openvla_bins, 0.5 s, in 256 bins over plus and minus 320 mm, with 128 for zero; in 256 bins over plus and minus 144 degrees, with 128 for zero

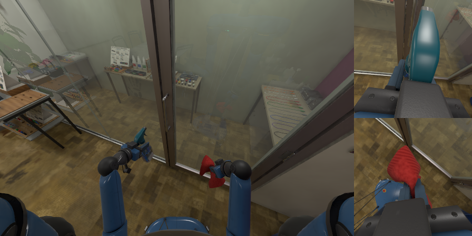R 210 289 677, -21 36 91, 88 -33 33, 13. L -190 145 675, 38 -22 90, 90 30 -30, 38. Base. Camera 936, 0 -71 -71

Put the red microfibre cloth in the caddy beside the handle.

128 128 128 128 128 128 11 128 128 128 128 128 128 76 133 178 131
